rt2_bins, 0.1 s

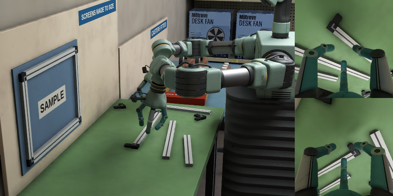R 547 -110 912, 21 4 -98, -95 -23 -22, 50, tips 0 -31 146, 33 19 146, -26 15 146. L 501 192 913, 21 -1 -98, 87 -45 19, 53, tips 0 34 146, 31 -18 147, -29 -17 146. Base. Camera 241 1811 1581, 15 -93 -32, -99 -16 0

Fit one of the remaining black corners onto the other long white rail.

0 135 125 129 131 121 121 165 128 123 129 130 130 129 122 131 130 117 112 129 122 124 134 163 128 130 129 129 128 128 125 126 129 128 128 128
